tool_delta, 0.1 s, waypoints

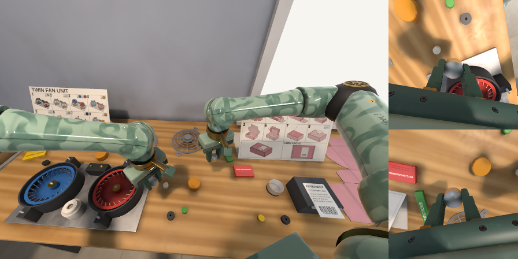R 73 432 320, 0 100 0, -91 0 -41, 30. L -135 442 224, 0 100 0, -66 0 -75, 30. Base. Camera 1384, 0 67 74, 100 0 0

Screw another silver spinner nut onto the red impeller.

R500509494500500455491 L500500500500500501470 B500500500
